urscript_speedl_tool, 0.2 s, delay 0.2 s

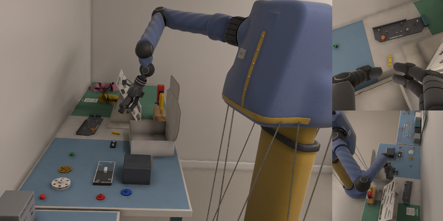R -182 529 1501, -42 91 2, 29 11 95, 23, tips 0 -24 159, 15 22 160, -15 22 160. Camera 666, 3 32 95, 100 -8 0

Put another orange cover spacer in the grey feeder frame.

speedl(in_tool([-0.100, 0.208, 0.026, -0.19, -0.48, -0.38]), a=5)
rq_move(215)
set_thumb([0.000, 0.000, 0.000])
set_index([0.000, 0.000, 0.000])
set_middle([0.000, 0.000, 0.000])
